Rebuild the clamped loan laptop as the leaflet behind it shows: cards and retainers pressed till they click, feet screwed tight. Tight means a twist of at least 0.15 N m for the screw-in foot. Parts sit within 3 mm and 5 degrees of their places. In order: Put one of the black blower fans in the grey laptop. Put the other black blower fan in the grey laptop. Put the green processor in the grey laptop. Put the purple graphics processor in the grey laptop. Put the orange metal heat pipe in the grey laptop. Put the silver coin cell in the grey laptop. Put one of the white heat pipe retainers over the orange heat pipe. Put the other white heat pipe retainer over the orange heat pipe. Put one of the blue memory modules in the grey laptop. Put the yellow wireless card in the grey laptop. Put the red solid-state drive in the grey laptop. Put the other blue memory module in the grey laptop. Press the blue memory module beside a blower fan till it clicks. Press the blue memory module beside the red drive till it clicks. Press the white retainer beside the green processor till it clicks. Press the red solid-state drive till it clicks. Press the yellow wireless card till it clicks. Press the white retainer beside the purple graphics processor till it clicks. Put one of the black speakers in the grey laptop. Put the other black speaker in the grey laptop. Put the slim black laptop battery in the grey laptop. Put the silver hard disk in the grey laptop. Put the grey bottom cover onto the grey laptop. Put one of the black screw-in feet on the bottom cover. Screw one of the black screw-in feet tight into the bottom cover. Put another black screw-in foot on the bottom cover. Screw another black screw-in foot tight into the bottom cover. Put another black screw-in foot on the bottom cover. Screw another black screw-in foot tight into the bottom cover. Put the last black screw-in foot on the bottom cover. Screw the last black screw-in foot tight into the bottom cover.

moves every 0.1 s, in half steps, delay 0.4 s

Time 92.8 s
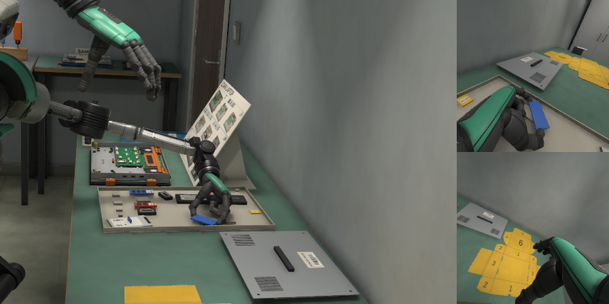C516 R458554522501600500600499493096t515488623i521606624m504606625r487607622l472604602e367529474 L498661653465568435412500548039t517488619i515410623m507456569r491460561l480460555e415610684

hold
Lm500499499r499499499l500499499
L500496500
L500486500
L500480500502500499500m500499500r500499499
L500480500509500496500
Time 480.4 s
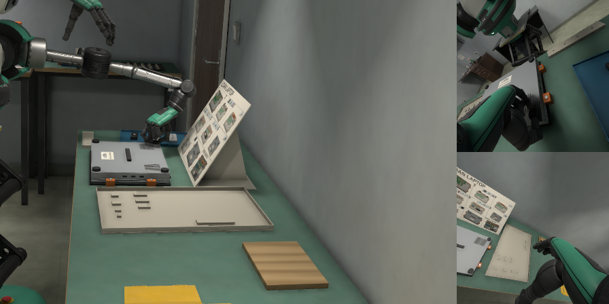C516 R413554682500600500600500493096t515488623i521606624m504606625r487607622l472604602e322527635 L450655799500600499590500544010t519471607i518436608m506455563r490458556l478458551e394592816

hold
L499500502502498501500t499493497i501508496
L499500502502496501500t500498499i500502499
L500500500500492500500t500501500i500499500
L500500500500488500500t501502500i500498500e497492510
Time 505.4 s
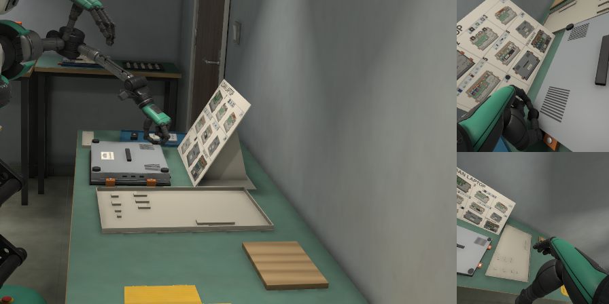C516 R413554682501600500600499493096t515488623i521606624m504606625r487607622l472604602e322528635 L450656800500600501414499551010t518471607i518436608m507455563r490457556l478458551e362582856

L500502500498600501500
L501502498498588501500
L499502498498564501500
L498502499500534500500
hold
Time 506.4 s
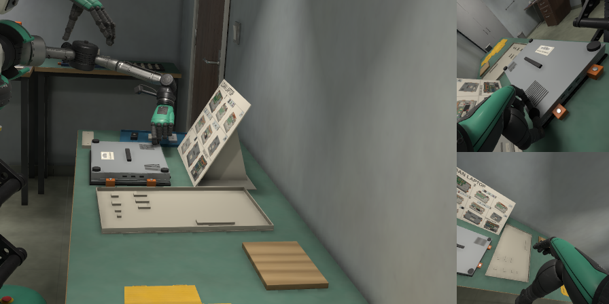C516 R413554682501600500600499494096t515488623i521606624m504606625r487607622l472604602e322527635 L451655799501600501507499600010t523470607i517436609m507455563r490457556l478458551e377591843

Lt500501500i500499500
Lt500502500
L498502499t500503500i500498500
Lt500503500i500497500
Lt498505500i499493500m500501502r500501502l500501502
Lt496503500i499493500m500501506r500501504
Li499494499m500500507l501502505
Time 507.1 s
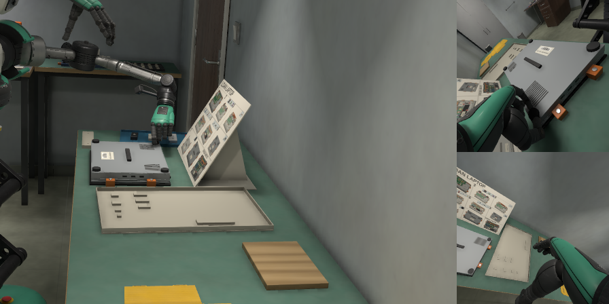C516 R413554682501600500600499493096t515488623i521606624m504606625r487607622l472604602e322527635 L451656799500600500507500600011t523471607i517435609m507455563r490457556l478458551e378591843

Lt497500499m500500506r500501506l501501503
Lt498500499i500499499m499500506
Li500502500r500501505l500500502
Li500503500
Lt499500500m500500501l500500502
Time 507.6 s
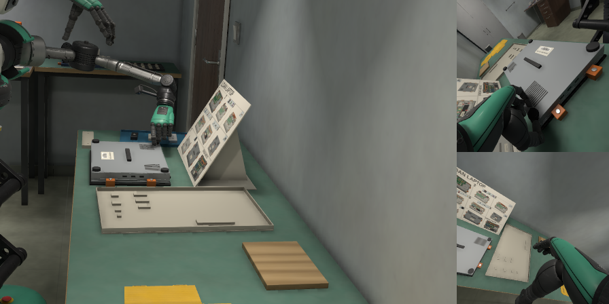C516 R413554683501600500600499493096t515488623i521606624m504606625r487607622l472604602e322527635 L451656799500600500507500600019t519476607i517428608m507456569r490458560l478460555e378591843

L500498500l500500502
L500492500
L500486500l501500501
L500476500
L499468502t500504500i500496500
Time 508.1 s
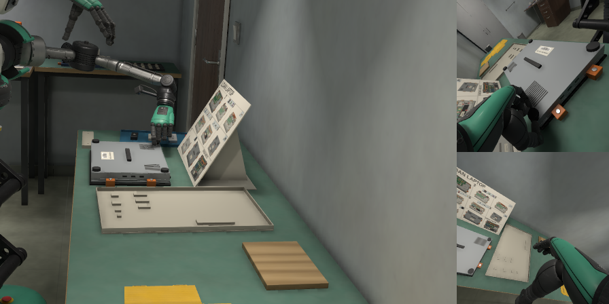C516 R413554683501600500600499493096t515488623i521606624m504606625r487607622l472604602e322527635 L451656799500600500507500600018t517476606i517430607m506456574r490460566l478461558e378591843

L499456502t499510502i499491502
L498442499t498513508i499488508
L494420498i498490509e493466509
L486404498
L459414497t499503503
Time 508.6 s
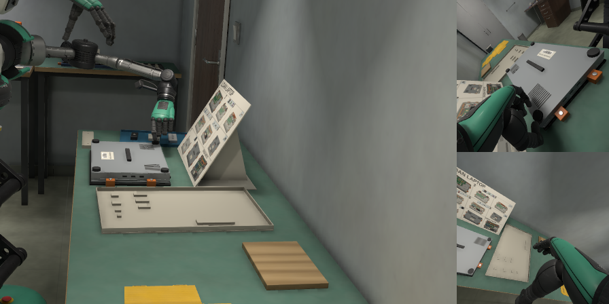C516 R413554683501600500600499493096t515488623i521606624m504606625r487607622l472604602e322527635 L451651800500600500507500600019t517477606i517429607m506456574r490460566l479460559e377590844

L438440497
L438468497t500501501
L451488497
L471500498
L488502499
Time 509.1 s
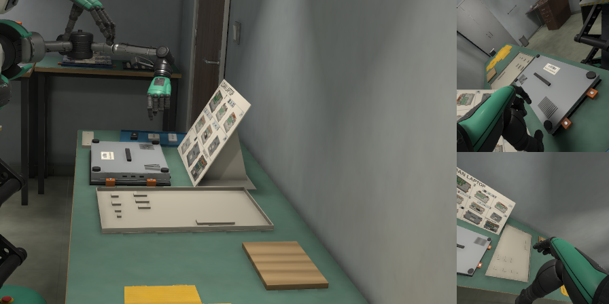C516 R413554682500600500600500493096t515488623i521606624m504606625r487607622l472604602e322527635 L445630799501600500507499600040t514490615i515416617m506456574r490460566l479460559e373583848

L496500499
hold
hold
hold
hold
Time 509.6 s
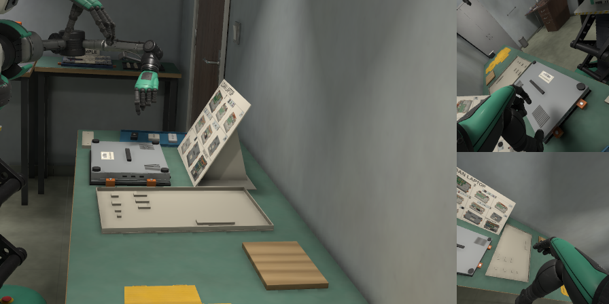C516 R413554683500600500600500493096t515488623i521606624m504606625r487607622l472604602e322527635 L436627799501600500507500600040t515491615i515416617m506456574r490460566l479460559e365582854

hold
hold
hold
hold
hold
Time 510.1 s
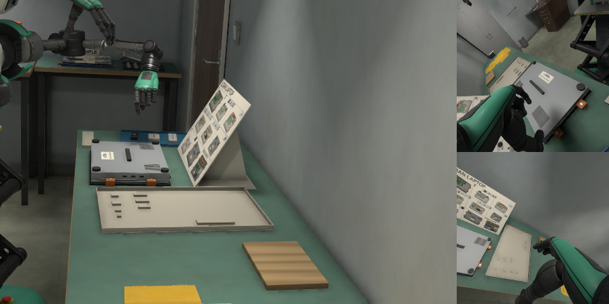C516 R413554683501600500600499493096t515488623i521606624m504606625r487607622l472604602e322527635 L436627799500600500507500600040t515491615i515416617m506456574r490460566l479460559e365582854

hold
hold
hold
hold
hold
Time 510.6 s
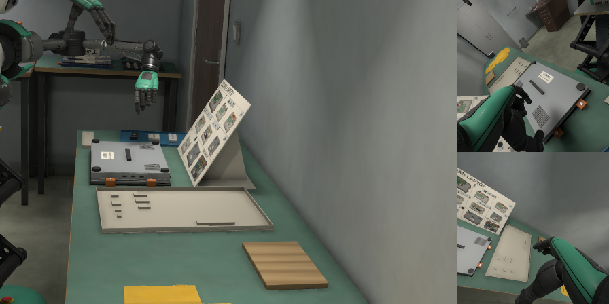C516 R413554683501600500600499493096t515488623i521606624m504606625r487607622l472604602e322527635 L436627799500600500507500600040t515491615i515416617m506456574r490460566l479460559e365582854

done
